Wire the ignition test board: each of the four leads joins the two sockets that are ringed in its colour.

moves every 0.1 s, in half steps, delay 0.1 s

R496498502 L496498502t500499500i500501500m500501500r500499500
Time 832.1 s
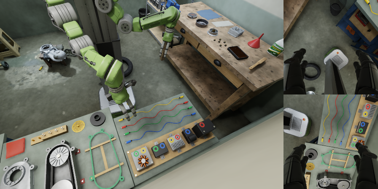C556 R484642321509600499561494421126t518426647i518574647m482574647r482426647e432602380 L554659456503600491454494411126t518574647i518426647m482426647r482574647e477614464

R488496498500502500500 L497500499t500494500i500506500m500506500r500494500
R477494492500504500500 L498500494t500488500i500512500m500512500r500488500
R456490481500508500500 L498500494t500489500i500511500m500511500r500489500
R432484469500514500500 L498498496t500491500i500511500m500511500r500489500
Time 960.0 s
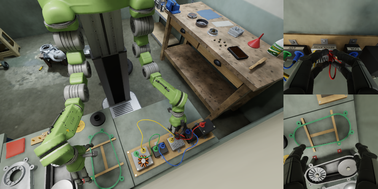C556 R444669260508600495519494402126t518426647i518574647m482574647r482426647e425635334 L562690304517591461591500541006t518511647i518489647m482489646r482511646e520655396

Lt500495500i500506500m500499500r500495500
Lt500495500m500499500r500501500
Lt500495500i500506500r500501500
Lt500494499i500507499
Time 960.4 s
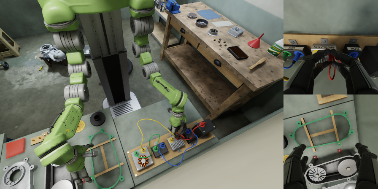C556 R444669260508600495519494402126t518426647i518574647m482574647r482426647e425635333 L562690304517590461591500541000t518506647i518493648m482488647r482510647e520655396

Lt500495497i500508496m500506497r500493497
Lt500492496i500512494m500510496r500488496
Lt500491496i500513494m500511496r500488496
Lt500491496i500514494m500511496r500488496
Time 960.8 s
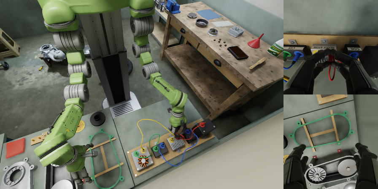C556 R444669260508600495519494402126t518426647i518574647m482574647r482426647e425635333 L562691304517591461591500541000t518505647i518494648m482490646r482509646e520655396

Lt500490495i500515493m500512495r500487494
Lt500489495i500516492m500514495r500486494
Lt500488494i500518491m500515494r500485493
Lt500488494i500519490m500516493r500483492
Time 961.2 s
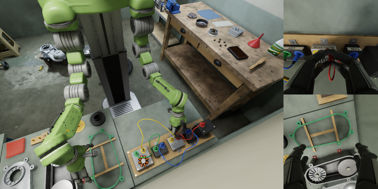C556 R444669260508600495519494402126t518426647i518574647m482574647r482426647e425635333 L562691304517591461591500541000t518505647i518494648m482490646r482509647e520655396

Lt500487494i500520490m500517492r500482492
Lt500486493i500521489m500518491r500481491
L499496503t500485492i500522488m500520490r500480490
L499494503t500484492i500524487m500521490r500479489
L501488502t500484491i500525486m500522489r500477488
L501480502t500483491i500526485m500523488r500476487
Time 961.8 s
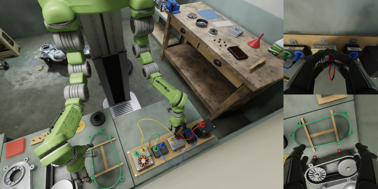C556 R445669260508600495519494402126t518426647i518574647m482574647r482426647e425635333 L562690304517591461591500541000t518504647i518494647m482491646r482508647e520655396

L501474502t500482490i500527484m500524487r500475486
L499470503497502499500t500481489i500528483m500525486r500474485
L500480511502508499500i500529482m500526485r500473484
L505480513502516499500t500480488i500530481m500527484r500472483
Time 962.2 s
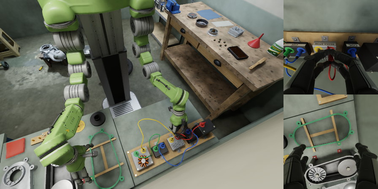C556 R444669260508600495519494402126t518426647i518574647m482574647r482426647e425635334 L562686304517590461592500540000t518504647i518494647m482491646r482508647e521653395

L508480519501524502500t500479488i500531481m500529484r500471483
L511482528501528502500t500478487i500532479m500530482r500470481
L512482536500530500500i500533478r500469480
L512486545500530500500t500477486i500534477m500532481r500468480
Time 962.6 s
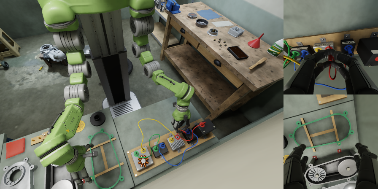C556 R445670260508600495519494402126t518426647i518574647m482574647r482426647e425635333 L564682308509591459597500522000t518504646i518494647m482491646r482508646e523652397

L511490549500528500500t500476485i500535476m500533480r500467479
L509492548500526500500i500536475m500534479r500466478
L507494538500518500500t500475484i500537474m500534478r500465477
L505498524500512500500t500474484i500538473m500535477r500464476
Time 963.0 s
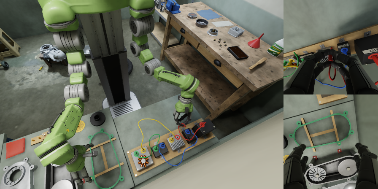C556 R444669260508600495519494402126t518426647i518574647m482574647r482426647e425635333 L566680318501591458600500502000t518503646i518494647m482491646r482508646e524653402

L503498512t500473483i500539472m500536476r500463475
Lt500473482i500540471m500537475r500462474
Lt500472481i500541469m500538473r500462472
L499500503i500542468m500539472r500461471
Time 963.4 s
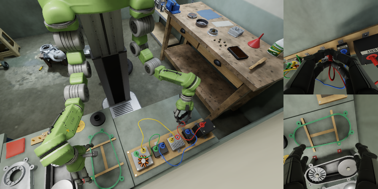C556 R445669260508600495519494402126t518426647i518574647m482574647r482426647e425635333 L566680320500591458600500499000t518503646i518494647m482491646r482508646e524653404

Lt500471480i500543467m500540471r500460470
Lt500470479i500543465m500541470r500459469
Lt500470478i500544464m500541469r500458468
L499498498t500469478i500545463m500542468r500458467
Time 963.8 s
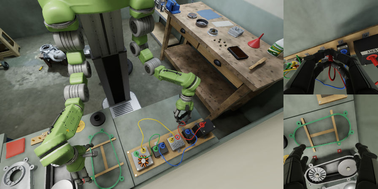C556 R445669260508600495519494402126t518426647i518574647m482574647r482426647e425635333 L566680320500591458600500499000t518503646i518494647m482491646r482507646e524653404

L499496492500502500500t500469477i500546462m500543467r500457466
L497494482500504500500t500468477i500546461m500544466r500456465
L495494472500506500500t500467476i500547460m500544465r500456464
L494496464500506500500t500467475i500548458m500545464r500455462
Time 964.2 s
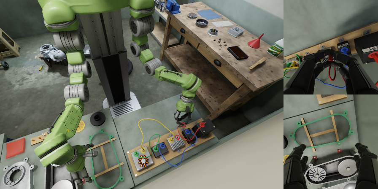C556 R445669260508600495519494402126t518426647i518574647m482574647r482426647e425635333 L566679317499591458600500497000t518503646i518494647m482491646r482507646e525652402

L494500459498508501500t500466474i500548457m500546462r500454461
L497502460498510501500t500466473i500549456m500546461r500454460
L497508465500510500500t500465473i500549455m500547460r500453459
L495510472499508498500t500465472i500550453m500547459r500452458
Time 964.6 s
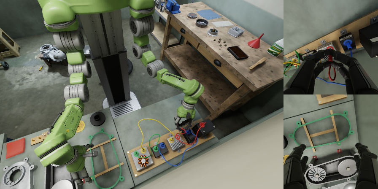C556 R445669260508600495519494402126t518426647i518574647m482574647r482426647e425635333 L565680308495591458599501490000t518502646i518494647m482491646r482507646e528650396

L497508482m500548458r500452457
L498504490498502501500
hold
hold
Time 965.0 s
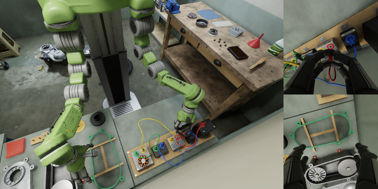C556 R444669260508600495519494402126t518426647i518574647m482574647r482426647e425635334 L564682304494591458599501487000t518502646i518494647m482491646r482507646e529649392

hold
L499506503
L499514503
L499522503
L502526504
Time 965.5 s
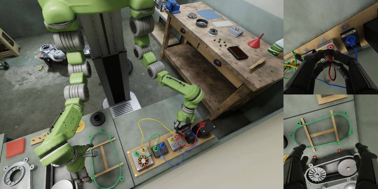C556 R445669260508600495519494402126t518426647i518574647m482574647r482426647e425635334 L564683304494591458599501487000t518502646i518494647m482491646r482507646e529650393

L500524504
L499516503
L499512503
L499512503
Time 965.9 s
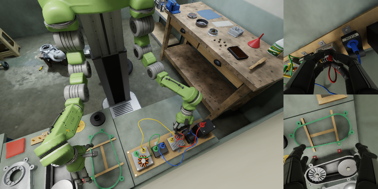C556 R445669260508600495519494402126t518426647i518574647m482574647r482426647e425635334 L564688304494591458599501487000t518502646i518494647m482491646r482507646e528652394

L499514503
L500520504t500465472
L500524506m500547459
L499530509
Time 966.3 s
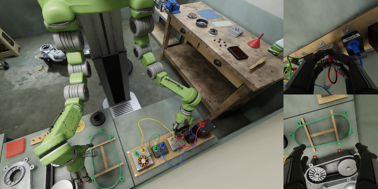C556 R444669260508600495519494402126t518426647i518574647m482574647r482426647e425635333 L564690304494590457599500487000t518502646i518494647m482491645r482507645e528653394

L499532509
L499534509
Lm500547460r500453459
hold
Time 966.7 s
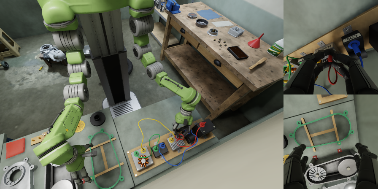C556 R444669260508600495519494402126t518426647i518574647m482574647r482426647e425635333 L564690303495589455599499487000t518502646i518494647m482492645r482507645e528653394

hold
L500528511
L500522511
L500516511
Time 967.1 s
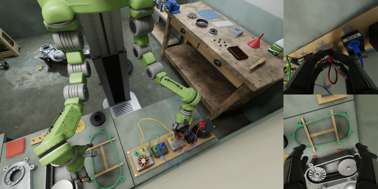C556 R444669260508600495519494402126t518426647i518574647m482574647r482426647e425635333 L564690303495589455599499487000t518502646i518494647m482492645r482507645e528654394

L499512509
L499518509
L499524509
L500530511
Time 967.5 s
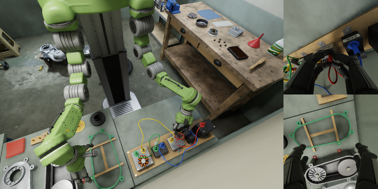C556 R444669260508600495519494402126t518426647i518574647m482574647r482426647e425635333 L564690304494590456599500487000t518502646i518494647m482492645r482507645e528653394

L500536511
L500542511
L500544511
L501544513
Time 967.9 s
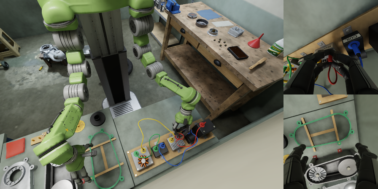C556 R444669260508600495519494402126t518426647i518574647m482574647r482426647e425635333 L564690304495589455599499487000t518502646i518494647m482492645r482507645e528654395

hold
Lm500547461
hold
hold
L502542510
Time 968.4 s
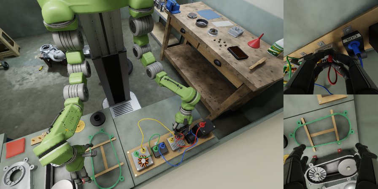C556 R444669260508600495519494402126t518426647i518574647m482574647r482426647e425635333 L564690304495589454599499487000t518502646i518494647m482491644r482507645e528654395

L503540507
L502538506
L500538506
hold
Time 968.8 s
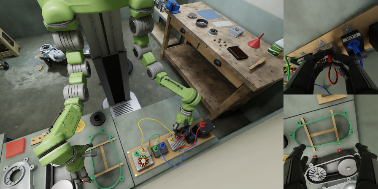C556 R444669260508600495519494402126t518426647i518574647m482574647r482426647e425635333 L565690303494589455599500487000t518502646i518494647m482492644r482507645e528654394

L500536515
L499522513m500541465r500457461
L496496512r500456461
L493496514
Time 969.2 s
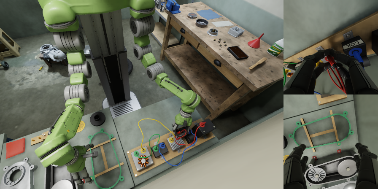C556 R445670260507600495519494402126t518426647i518574647m482574647r482426647e425635333 L565695305494590458599501487000t518502646i518494647m482496642r482504644e528655395

L493496509r500456460
L497498503
L502500499
L503500497t500468474i500548457m500539468r500458463
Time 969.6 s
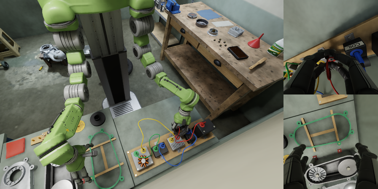C556 R444669260508600495519494402126t518426647i518574647m482574647r482426647e425635334 L564695306494590458599500487000t518502646i518494647m482496642r482505645e527655396

L503500497t500473480i500542466m500532476r500464472
Lt500479485i500535475m500525484r500471480
Lt500486490i500526483m500517490r500480487
Lt500492494i500516490m500508495r500489493
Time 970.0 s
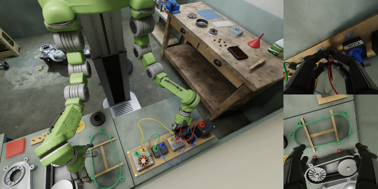C556 R445669260508600495519494402126t518426647i518574647m482574647r482426647e425635333 L565695305494591458599501487000t518504645i518494647m482496643r482505645e527655395

Lt500499498i500505497m500498501r500499499
Lt500500499i500502499m500495502r500502500
Lt500500499i500502499
hold
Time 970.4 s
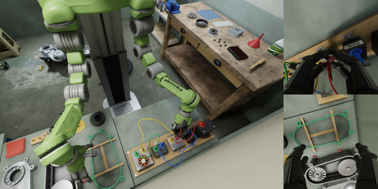C556 R445669260508600495519494402126t518426647i518574647m482574647r482426647e425635333 L565695305494591458599501487000t518507645i518494646m482492644r482507645e527655395

Lt500504501i500497501m500497502r500503502
L498492501r500502502
L498486501i500498501m500499501r500501501
L499478498i500500501m500502500r500498500
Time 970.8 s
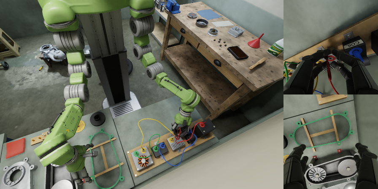C556 R445669260508600495519494402126t518426647i518574647m482574647r482426647e425635333 L564694305494591458599500487002t518510646i518492647m482489646r482510646e527655395

L499470498i500501500r500497500
L499464498t500501500i500502499m500503500r500497500
L499462498t500503500i500502499m500503500r500497500
L500458500i500504500m500503500r500496500
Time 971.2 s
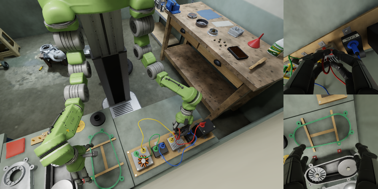C556 R445669260508600495519494402126t518426647i518574647m482574647r482426647e425635333 L564688304494591458599500487003t518511646i518493647m482491646r482507646e528652394

L500456500t500503500i500504500m500504500r500496500
L500464500i500504500m500504500r500495500
L498476501t500502501i500504500m500505500r500495500
L498488501m500506499r500495499
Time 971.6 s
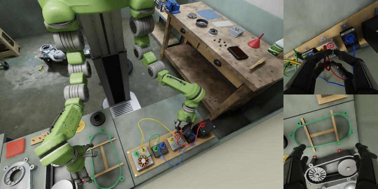C556 R445669260508600495519494402126t518426647i518574647m482574647r482426647e425635334 L565680304494591458599500487002t518515646i518497647m482492648r482505648e529648392

Lm500508499
Lt500485494i500521488m500524487r500475486
Lt500470484i500538470m500541469r500458467
Lt500463474i500545453m500551450r500448448
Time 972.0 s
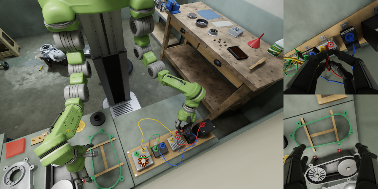C556 R445669260508600495519494402126t518426647i518574647m482574647r482426647e425635334 L564679304494591458599500487000t518513646i518502645m482494648r482504648e529648392

Lt500464475i500544455
Li500544455m500550452r500449450
hold
hold
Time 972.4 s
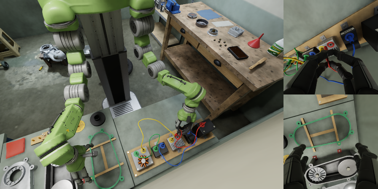C556 R445669260508600495519494402126t518426647i518574647m482574647r482426647e425635334 L564679304494591458599500487000t518511645i518502645m482495647r482504648e529648392

hold
hold
hold
hold
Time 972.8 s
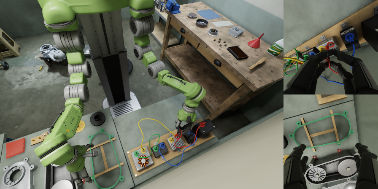C556 R445669260508600495519494402126t518426647i518574647m482574647r482426647e425635334 L564679304494591458599501487000t518511645i518502645m482495647r482504648e529648392

hold
hold
hold
hold
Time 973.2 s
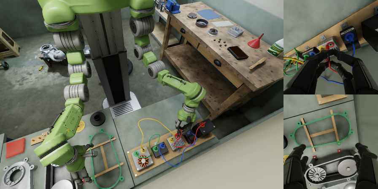C556 R445669260508600495519494402126t518426647i518574647m482574647r482426647e425635334 L564679304494591458599500487000t518511645i518502645m482495647r482504648e529648392

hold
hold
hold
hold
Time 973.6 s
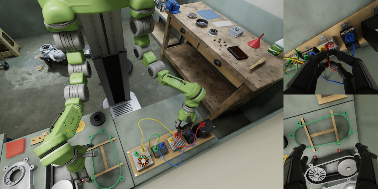C556 R445669260508600495519494402126t518426647i518574647m482574647r482426647e425635334 L564679304494591458599500487000t518511645i518502645m482495647r482504648e529648392

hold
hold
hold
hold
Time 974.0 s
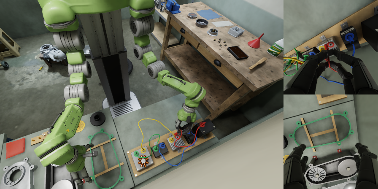C556 R445669260508600495519494402126t518426647i518574647m482574647r482426647e425635334 L564679304494591458599500487000t518511645i518502645m482495647r482504648e529648392

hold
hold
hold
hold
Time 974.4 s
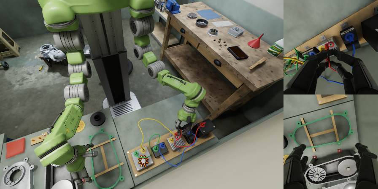C556 R445669260508600495519494402126t518426647i518574647m482574647r482426647e425635334 L564679304494591458599500487000t518511645i518502645m482495647r482504648e529648392

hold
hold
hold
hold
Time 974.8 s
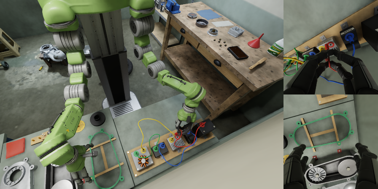C556 R445669260508600495519494402126t518426647i518574647m482574647r482426647e425635334 L564679304494591458599500487000t518511645i518502645m482495647r482504648e529648392

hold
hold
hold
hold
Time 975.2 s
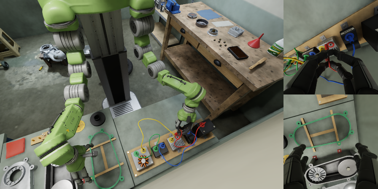C556 R445669260508600495519494402126t518426647i518574647m482574647r482426647e425635334 L564679304494591458599500487000t518511645i518502645m482495647r482504648e529648392

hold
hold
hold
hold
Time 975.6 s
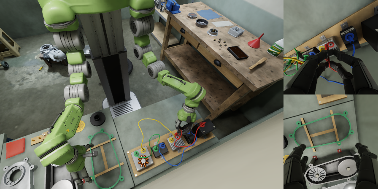C556 R445669260508600495519494402126t518426647i518574647m482574647r482426647e425635334 L564679304494591458599500487000t518511645i518502645m482495647r482504648e529648392

L497494508500496504500
L491492515500490511500
L484490524501482519500e498500512
L476486531503474529500e499500518
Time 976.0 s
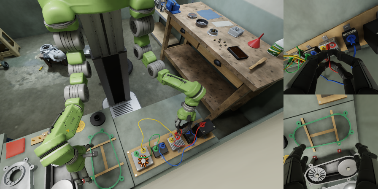C556 R445669260508600495519494402126t518426647i518574647m482574647r482426647e425635334 L563678305491590458600506492000t518511645i518502645m482495647r482504648e529647393

L469484536504468537500
L466486540504464542500
L463488541506462543500
L459488538510462546500
